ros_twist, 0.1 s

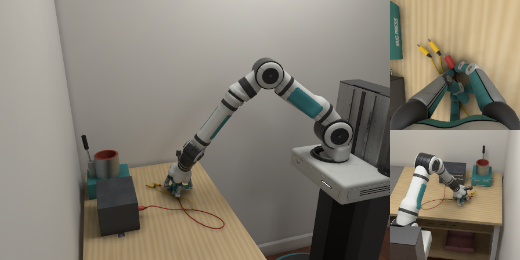R 656 -253 16, 29 -43 -86, -47 72 -52, 39, tips 0 28 100, 10 -2 147, 16 22 108, -16 21 108, -10 -2 146. Base. Camera 906 969 773, -26 -89 -37, -96 28 -1

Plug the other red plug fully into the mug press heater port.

twist: {linear: {x: 0.010, y: 0.003, z: 0.051}, angular: {x: 0.00, y: 0.00, z: 0.00}}
gripper: {position: 0.038}
thumb: {thumb_x: 0.000, thumb_y: 0.000, thumb_z: 0.000}
index: {index_x: 0.000, index_y: 0.000, index_z: 0.000}
middle: {middle_x: 0.000, middle_y: 0.000, middle_z: 0.000}
ring: {ring_x: 0.000, ring_y: 0.000, ring_z: 0.000}
little: {little_x: 0.000, little_y: 0.000, little_z: 0.000}
cmd_vel: {linear: {x: 0.000, y: 0.000}, angular: {z: 0.00}}
